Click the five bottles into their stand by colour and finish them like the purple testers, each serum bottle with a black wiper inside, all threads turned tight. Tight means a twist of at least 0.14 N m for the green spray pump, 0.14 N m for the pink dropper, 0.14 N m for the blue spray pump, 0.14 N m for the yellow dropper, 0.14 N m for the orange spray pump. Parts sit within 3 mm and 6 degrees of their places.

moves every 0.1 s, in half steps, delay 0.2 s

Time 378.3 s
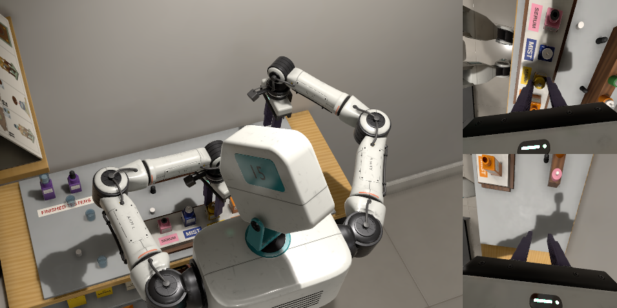C553 R559895566500600500464500593040e617831519 L516914506500600500435500576035e451837470

R436502484500438500500 L463456505500478500500
R428504484502430501500 L432460510500462500500
R426504483502428501500 L410466512500450500500
R426504481500428500500 L398470512500444500500
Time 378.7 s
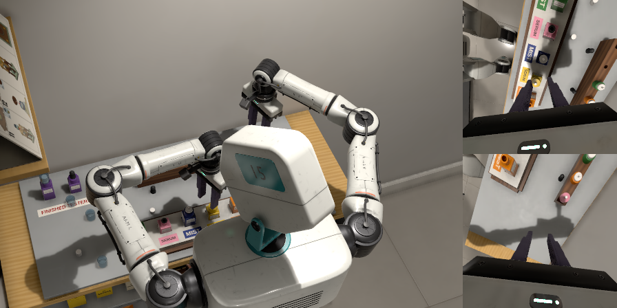C553 R547896563500600500431500572040e610831521 L510904506500600500427500568040e447833468

R426506481500426500500 L395476513500440500500e448484452
R426508481500426500500 L395480515499440502500e456484455
R426508483500428500500 L395482515499442502500
R426508483500428500500 L395484515500442500500
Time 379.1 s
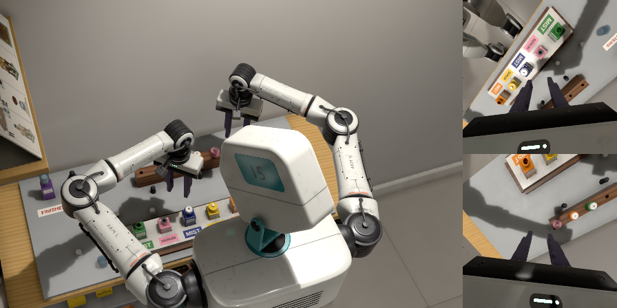C553 R530897559500600500403500524040e597832521 L488898509500600501405500530040e435829458

R426510481502426501500 L395486515500440500500
R428514482502428501500 L395488515500440500500
R434518483500434500500 L395490513499440502500
R447518488500448500500 L393492515499440502500
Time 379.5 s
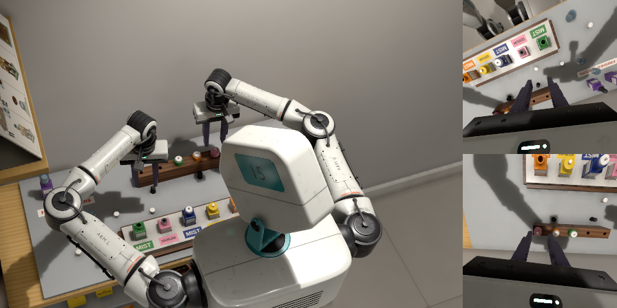C553 R514899555500600500405500468040e581833518 L464894513501600500401501484040e427828448

R463516492500462500500 L395494515500440500500
R480514496501478503500 L400498513500444500500
R492510500501492503500 L408504511499450502500e497498495
R497506501500498500500 L434508511499464502500e501498498
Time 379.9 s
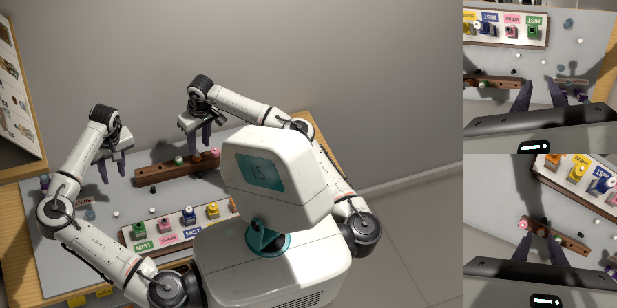C553 R503903552500600500422500437040e568836514 L441893516501600500419501442040e423829443

L462508509501478503500
L482510503501488503500
R502500501 L494508500
hold
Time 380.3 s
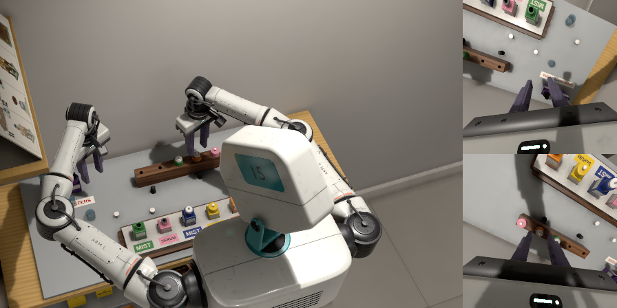C553 R503904552500600500424500435040e567837513 L428894518500600500435500424040e423829443

hold
hold
R502520501
R503540499
R503546499 L499500502
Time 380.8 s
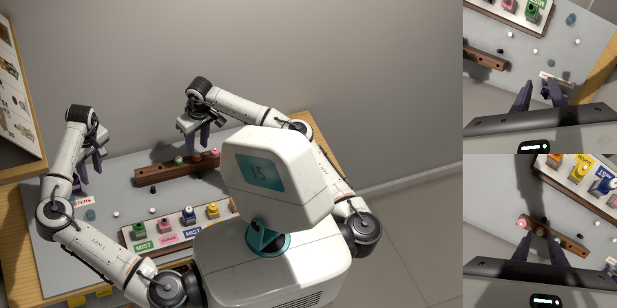C553 R503904552500600500424500435040e567837513 L427895517500600500436500423040e423829442

R500540500500500500476
R500526500
R498514499
R500506500
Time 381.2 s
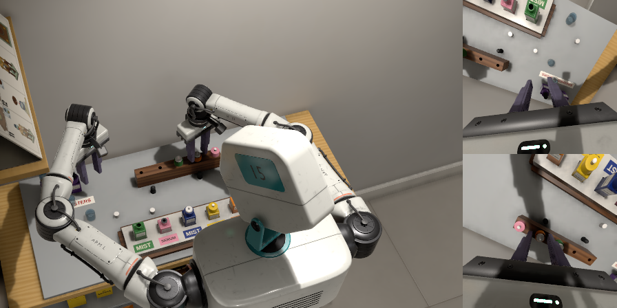C553 R503913552500600500424500435040e567841513 L427895518500600500436500423040e423829442

hold
hold
hold
hold
R500484500
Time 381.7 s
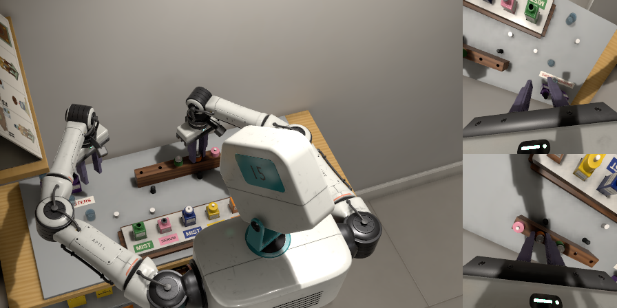C553 R503914552500600500424500435026e567842513 L427895518500600500436500423040e423829442

R500462500
R499434502
R501420498
R507426490500494500500
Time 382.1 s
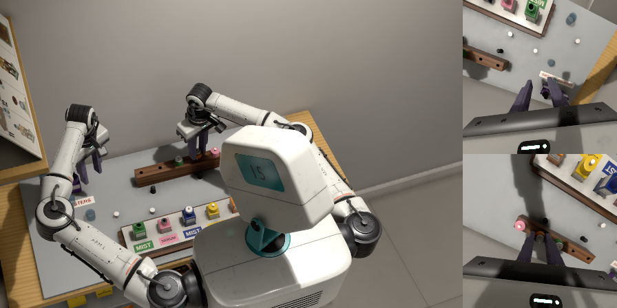C553 R503909552500600500424500435026e568840514 L427895518500600500436500423040e423829442

R517442478500488500500
R535456456498478499500
R549466436498468499500
R557474424498464499500
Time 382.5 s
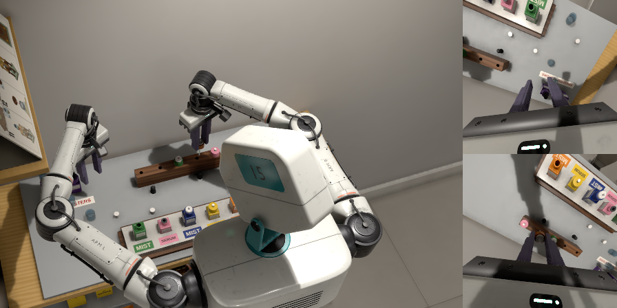C553 R506894549500600501428500430026e572832515 L427895518500600500436500423040e423829442

R561482419498462499500
R562490417498460499500
R562496417496458499500
R561502420497460497500e560500502
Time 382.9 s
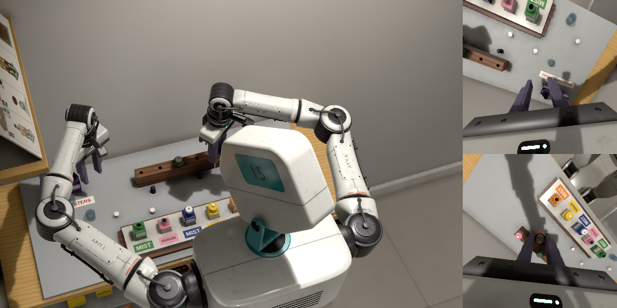C553 R518888532499600501450501413026e591829520 L427895518500600500436500423040e423829442

R557510426499464497500e552500500
R543514442498472499500e536504499
R526518464496482499500
R512516483496490499500
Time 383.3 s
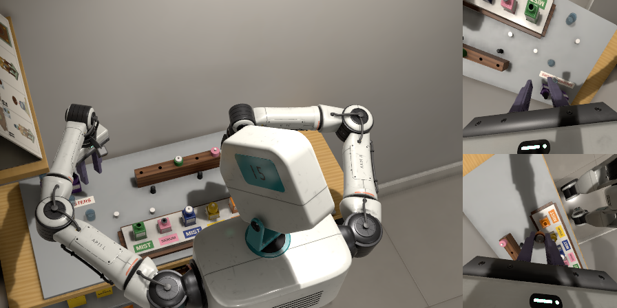C553 R531889515499600501477501403026e605829521 L427895518500600500436500423040e423829442

R504510493
R501506498
R500504500
hold
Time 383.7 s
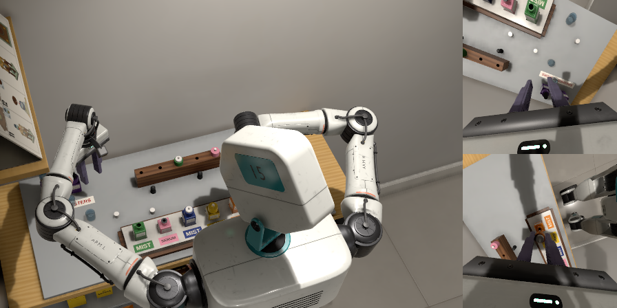C553 R534892512500600500483500401026e608830521 L427895518500600500436500423040e423829442

hold
R500514500
R500532500
R500546500
